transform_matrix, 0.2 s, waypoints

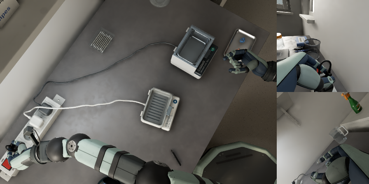R 489 155 192, -6 100 7, 98 7 -16, 18, tips 13 18 104, 13 61 105, 5 36 62, -8 34 55. L 398 865 105, 62 50 -60, 67 -74 7, 6, tips 17 -24 105, 13 -47 106, 6 -38 53, -8 -36 47. Camera 258 506 1037, 24 -7 -97, -23 -97 1
right matrix: 0.165 0.984 -0.064 0.489 -0.058 0.074 0.996 0.155 0.985 -0.161 0.070 0.192; gripper: 0.018; thumb: 0.013 0.018 0.104; index: 0.013 0.061 0.105; middle: 0.005 0.036 0.062; ring: -0.008 0.034 0.055
left matrix: 0.411 0.668 0.621 0.398 0.446 -0.741 0.502 0.865 0.795 0.071 -0.602 0.105; gripper: 0.006; thumb: 0.017 -0.024 0.105; index: 0.013 -0.047 0.106; middle: 0.006 -0.038 0.053; ring: -0.008 -0.036 0.047

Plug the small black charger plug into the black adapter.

right matrix: 0.166 0.984 -0.064 0.489 -0.057 0.074 0.996 0.156 0.985 -0.161 0.069 0.192; ring: -0.008 0.034 0.056
left matrix: 0.414 0.668 0.618 0.398 0.454 -0.740 0.496 0.864 0.789 0.075 -0.610 0.101; gripper: 0.000; thumb: 0.014 -0.037 0.101; index: 0.016 -0.035 0.101; middle: 0.006 -0.038 0.052
